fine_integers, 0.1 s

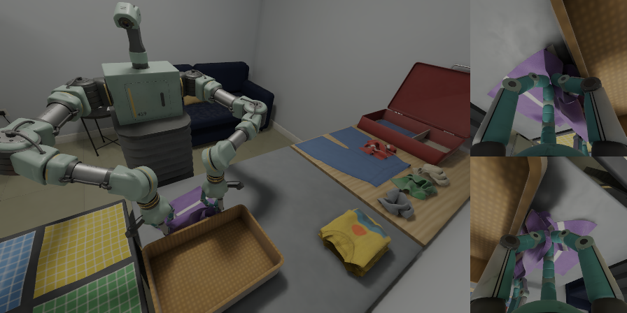R 527 -91 866, 0 18 -98, -100 0 0, 5, tips 0 -11 145, 8 6 145, -9 5 145. L 526 97 866, 0 0 -100, 100 1 0, 4, tips 0 13 144, 7 -3 141, -9 -5 143. Base. Camera 959 -130 1492, -65 45 -61, 52 85 8
52687,-9124,86576,-21339,21256,1926,488,0,-1088,14515,789,578,14508,-930,523,14473,52628,9719,86574,22081,22306,-6,448,0,1302,14386,693,-295,14142,-858,-547,14292,0,0,0

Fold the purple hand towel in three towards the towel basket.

52298,-9124,86738,-21337,21267,1926,4082,0,-2860,14652,2506,1390,14635,-2463,1435,14674,52233,9715,86689,22086,22301,-5,3757,0,2683,14644,2225,-1280,14629,-2319,-1345,14678,7,19,1
